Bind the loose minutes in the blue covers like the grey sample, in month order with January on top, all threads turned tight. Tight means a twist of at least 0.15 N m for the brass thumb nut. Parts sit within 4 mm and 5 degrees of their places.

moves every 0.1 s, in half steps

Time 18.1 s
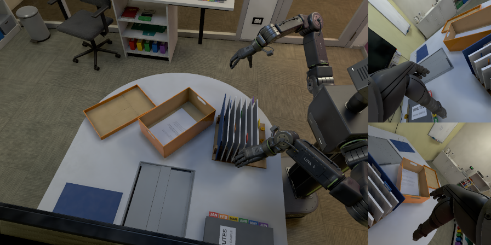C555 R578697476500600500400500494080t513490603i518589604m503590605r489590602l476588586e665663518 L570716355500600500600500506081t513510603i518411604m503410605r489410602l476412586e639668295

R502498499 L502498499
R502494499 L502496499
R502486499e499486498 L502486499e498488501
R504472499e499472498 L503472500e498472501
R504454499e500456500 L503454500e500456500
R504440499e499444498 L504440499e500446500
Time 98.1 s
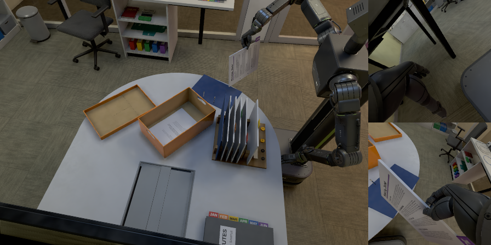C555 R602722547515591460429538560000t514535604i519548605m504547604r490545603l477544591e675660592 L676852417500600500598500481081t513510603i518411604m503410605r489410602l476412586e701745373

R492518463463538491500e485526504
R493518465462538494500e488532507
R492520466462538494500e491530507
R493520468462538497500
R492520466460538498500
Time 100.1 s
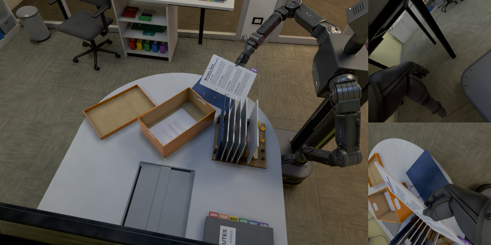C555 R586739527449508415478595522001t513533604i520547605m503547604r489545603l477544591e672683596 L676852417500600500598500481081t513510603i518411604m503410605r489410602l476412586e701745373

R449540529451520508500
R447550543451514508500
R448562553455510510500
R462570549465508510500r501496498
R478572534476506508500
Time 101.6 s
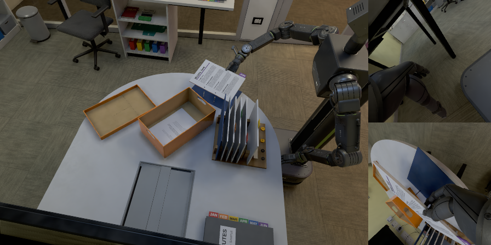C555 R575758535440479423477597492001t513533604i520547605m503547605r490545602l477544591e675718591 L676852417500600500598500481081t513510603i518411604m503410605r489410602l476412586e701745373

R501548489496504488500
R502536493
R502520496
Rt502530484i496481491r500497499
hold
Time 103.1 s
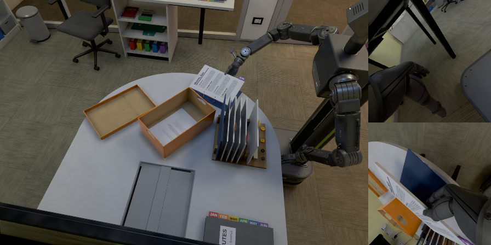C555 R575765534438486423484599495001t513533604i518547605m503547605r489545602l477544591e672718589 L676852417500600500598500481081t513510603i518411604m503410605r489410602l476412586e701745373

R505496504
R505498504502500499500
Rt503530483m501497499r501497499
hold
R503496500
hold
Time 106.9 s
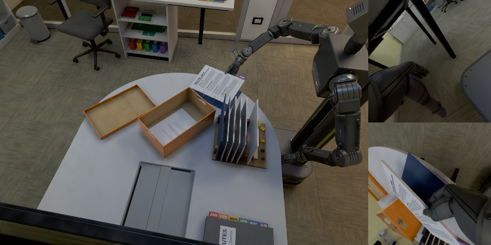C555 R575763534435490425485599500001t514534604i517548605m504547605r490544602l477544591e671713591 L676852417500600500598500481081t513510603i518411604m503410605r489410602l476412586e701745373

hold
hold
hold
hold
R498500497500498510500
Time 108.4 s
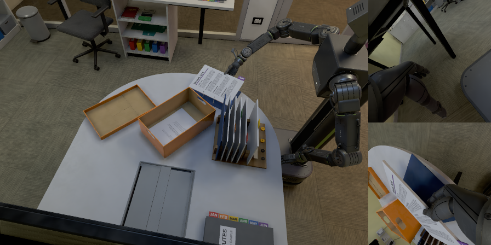C555 R574764534437491423479598505001t514534604i517548605m504547605r490544602l477544591e671714590 L676852417500600500598500481081t513510603i518411604m503410605r489410602l476412586e701745373

R502496503502500499500
hold
hold
hold
hold
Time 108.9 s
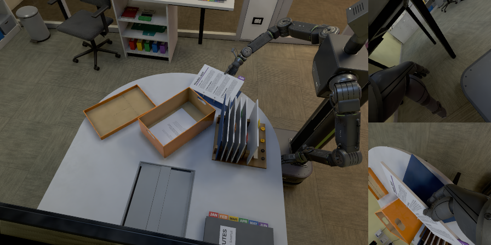C555 R574764535437492423480598506001t513534604i517548605m504548605r490544602l477544591e670713591 L676852417500600500598500481081t513510603i518411604m503410605r489410602l476412586e701745373

hold
R501498492509498488500t502523489i499485494r500499500e470456498
R500502487519496475500t500508497i500495498m500499499
R499512486527494466500t500499500i501501500m500501500r500501500
R497524490532494460500i501501500m500502500l500502500
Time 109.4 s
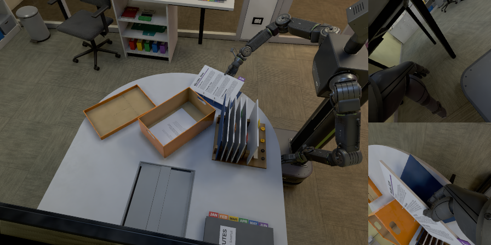C555 R574765533438503421489599512003t513533604i517549605m504548605r489545603l477544591e664704590 L676852417500600500598500481081t513510603i518411604m503410605r489410602l476412586e701745373

R495530494534494459500t500498500i500502500m500502500r500502500l500503500
R494530495537496459500t500498500i500502500m500503500r500502500l500503500
R494528495537496459500t500493500i500505500m500506500r500504500l500506500
R492524493538498461500t500488500i500512500m500510500r500514499l499510501
R492524493538498461500i501512499r500514498e437472435
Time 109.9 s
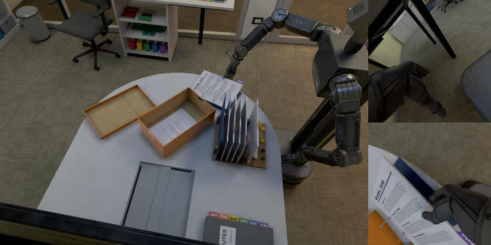C555 R573772532446536424514593534018t513526604i517557605m504556605r489553603l477552591e651692581 L676852417500600500598500481081t513510603i518411604m503410605r489410602l476412586e701745373

R492524493538500461500i501509499m499505500r501511498l500507501e443480433
R494526492539500462500i500501500r500503500l500505500e446496430
R496528495539500462500i500496500m499500500r500499501l501505499e451506429
R499526498540500467500m500499500r500497501l502503499e456514433
R504522505538500471500i500497500e466516443
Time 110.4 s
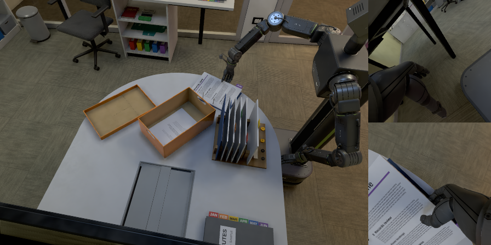C555 R572779531459566437535575556029t513519604i518562605m503561605r489562602l477563591e641691568 L676852417500600500598500481081t513510603i518411604m503410605r489410602l476412586e701745373

R513514513531502478500i500498500m500498500r500497500l501499500e483514468
R518506524523502484500i500498500l500498500
R520494525
R516482521i500499501
R511460514498500501500
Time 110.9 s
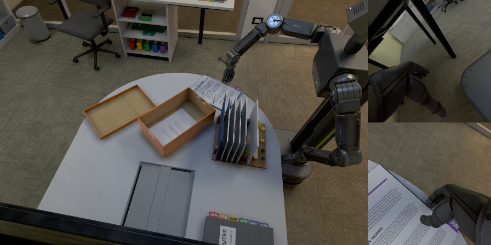C555 R575780535466579448543562566028t513519604i518559605m503559605r490559602l477562591e639691565 L676852417500600500598500481081t513510603i518411604m503410605r489410602l476412586e701744373

R508438507491500505500r500501500
R505416506486500508500
R505406504485500509500
R504414505486500508500m500501500e527456535
R502432503491500507500
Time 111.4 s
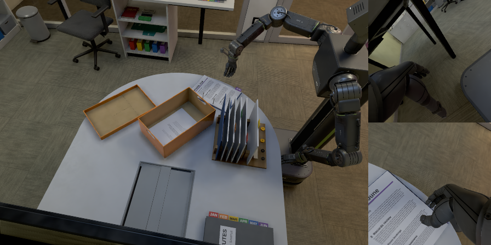C555 R576766536463573443540568561027t513519604i518559606m503559605r489560602l477562591e644684573 L676852417500600500598500481081t513510603i518411604m503410605r489410602l476412586e701744373

R501456502494498505500
hold
hold
hold
R503498500
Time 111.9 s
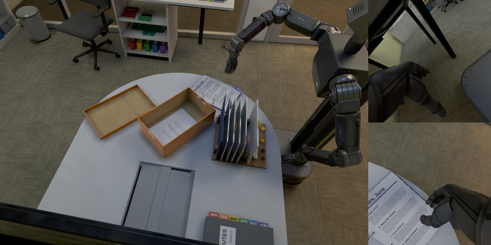C555 R575760536462571440538571560028t513519604i518559606m503560605r489560602l477562591e646681575 L676852417500600500598500481081t513510603i518411604m503410605r489410602l476412586e701745373

hold
Rt500502500i500495499m500497500r500497500l500497500
R503498500504492499500t500504500i500493499m500495500r500494500l500495500
R503498500508482501500i500494500m500495500l500495500
R504496499516470501500t500504500i500495500m500495500r500494500l500495500
R503496498518460501500t500503500m500495500l500495500
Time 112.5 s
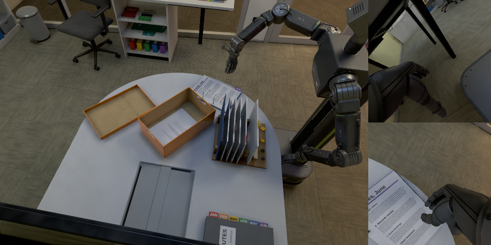C555 R576760536468574441532568566016t513524604i518551605m503554605r489553602l477555591e645680574 L676852417500600500598500481081t513510603i518411604m503410605r489410602l476412586e701745373

R504492495521454501500t500503500
R501490492522452503500t500503500
R500486487522450503500t500502500i500499500
R499484483522450503500t500508498i500496499m500497499
R497480480522450503500t500501500i500499500m500499500e487492480
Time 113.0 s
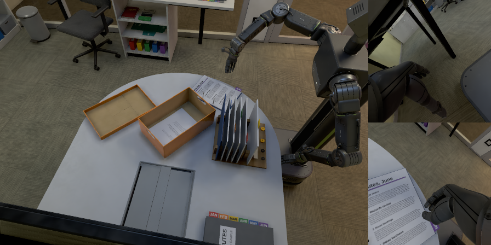C555 R576758535486582444506557582006t513530603i518548605m503550605r490552602l477553591e643678571 L676852417500600500598500481081t513510603i518411604m503410605r489410602l476412586e701745373

R493478475522450503500i500502500m500501500e486496478
R490474470521450504500t500498501m500501500e485490474
R489470466521450504500m500501500
R485466461522450506500
R484464457522450506500
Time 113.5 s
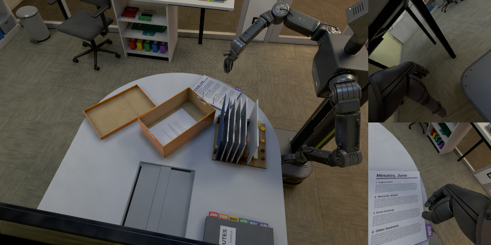C555 R574753529501589455476544587010t513528604i518551605m503551605r490552602l477553591e640676566 L676852417500600500598500481081t513510603i518411604m503410605r489410602l476412586e701745373

R482460451520450507500
R478456446519450505500
R476452443520450507500
R474450437520450507500
R472446431519450508500e482472441
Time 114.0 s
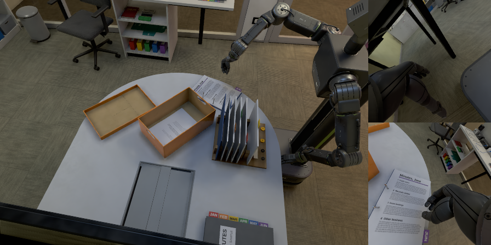C555 R570745518510595470446531578010t513528604i518551605m503551605r490552602l477553591e637672557 L676852417500600500598500481081t513510603i518411604m503410605r489410602l476412586e701745373

R468440426520450510500
R464436421520450510500
R461434417519450511500
R457430412520450513500
R453428407518452514500
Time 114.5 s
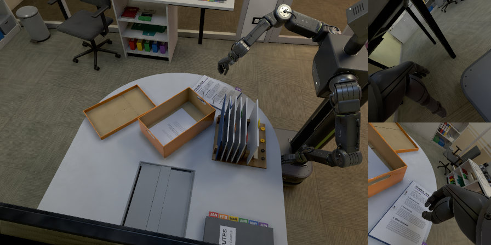C555 R562733503511598486421517559010t513528604i518551605m503551605r490552602l477553591e634667544 L676852417500600500598500481081t513510603i518411604m503410605r489410602l476412586e701745373

R449424405519452518500
R447424405517454519500
R452436418515462519500e488514429
R460450438512470516500e490524445
R475472464507482512500
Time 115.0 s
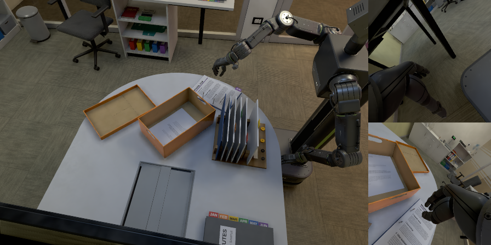C555 R552721487503600499407503537010t513528604i518551605m503551605r490552602l477553591e632668529 L676852417500600500598500481081t513510603i518411604m503410605r489410602l476412586e701745373

R485486484
hold
hold
hold
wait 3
R504500505
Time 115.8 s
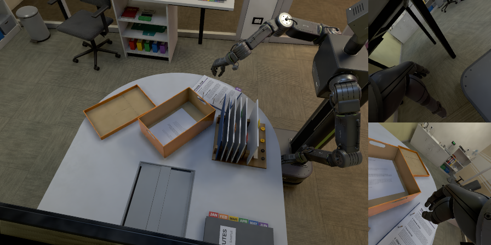C555 R551720486500600500406500534010t513528604i518551605m503551605r490552602l477553591e631669527 L676852417500600500598500481081t513510603i518411604m503410605r489410602l476412586e701745373

hold
hold
hold
hold
B499503503
B495514510
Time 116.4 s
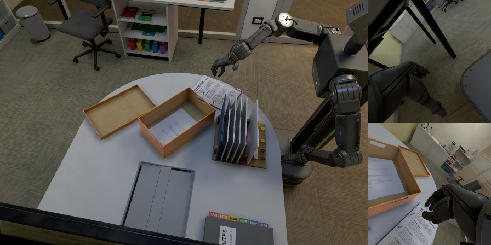C555 R551720485500600500406500534010t513528604i518551605m503551605r490552602l477553591e631669527 L676852416500600500598500482081t513510603i518411604m503410605r489410602l476412586e701745373

B489528520
B483541530
B479549537
B478553539
B479552537
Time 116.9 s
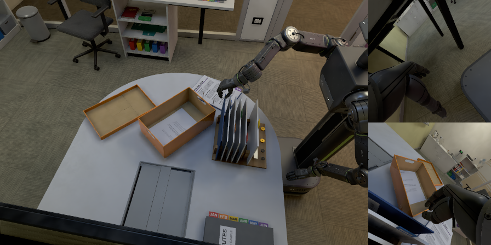C555 R557720441500600500403500523010t513528604i518551605m503551605r490552602l477553591e631669496 L689853387500600501600500493081t513510603i518411604m503410605r489410602l476412586e717745350

B482545532
R500500510 B487533525
B493518514
hold
hold
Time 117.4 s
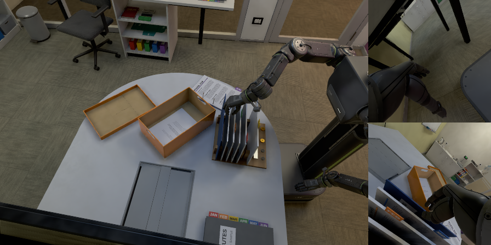C555 R561720420500600500401500517010t513528604i518551605m503551605r490552602l477553591e632669475 L697852374500600500600500500081t513510603i518411604m503410605r489410602l476412586e729745335

hold
hold
hold
hold
hold
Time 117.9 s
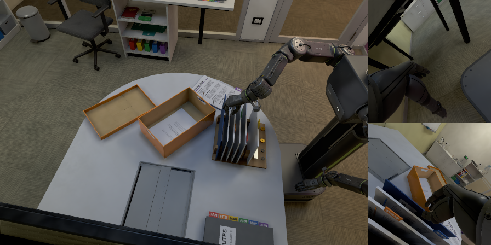C555 R561720419500600500401500517010t513528604i518551605m503551605r490552602l477553591e632669475 L697852374500600500600500499081t513510603i518411604m503410605r489410602l476412586e729745335

hold
hold
hold
hold
R509520505
